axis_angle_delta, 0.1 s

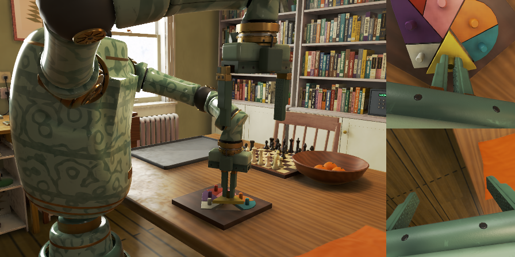R 444 -367 328, 0 -1 -100, 87 50 -1, 110. L 442 -44 56, -1 0 -100, 92 -39 -1, 10. Base. Camera 337 -933 420, 0 98 -20, 100 0 1

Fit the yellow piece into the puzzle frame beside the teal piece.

right position: 0.0 0.0 0.0
left position: 0.0 0.0 -1.2; rotation: -0.40 -0.78 -0.49 0.1; gripper: 0.0
base: 0.0 0.0 0.0
